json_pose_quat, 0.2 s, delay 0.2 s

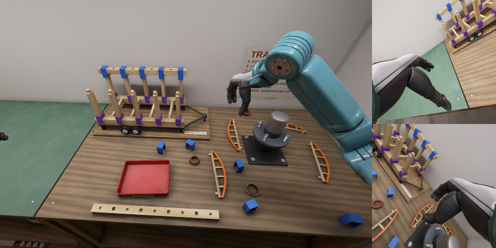R 502 -282 241, 0 0 -100, 100 0 0, 50, tips 15 14 124, 21 79 126, 4 79 125. L 471 377 241, 0 0 -100, -100 0 0, 96, tips 15 12 123, 21 -106 124, 4 -106 125. Base. Head -14 44. Camera 130 -21 563, 70 -18 -69, -25 -97 0
{"right": {"position": [0.502, -0.282, 0.241], "rotation": [0.002, 0.709, 0.706, -0.001], "gripper": 0.050, "thumb": [0.015, 0.014, 0.124], "index": [0.021, 0.079, 0.126], "middle": [0.004, 0.079, 0.125]}, "left": {"position": [0.471, 0.377, 0.241], "rotation": [0.000, -0.707, 0.707, 0.001], "gripper": 0.096, "thumb": [0.015, 0.012, 0.123], "index": [0.021, -0.106, 0.124], "middle": [0.004, -0.106, 0.125]}, "base": [0.000, 0.000, 0.000], "head": [-0.249, 0.760]}

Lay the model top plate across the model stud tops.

{"right": {"position": [0.502, -0.281, 0.241], "middle": [0.005, 0.079, 0.125]}, "left": {"position": [0.472, 0.378, 0.241]}, "base": [0.005, 0.029, -0.131]}
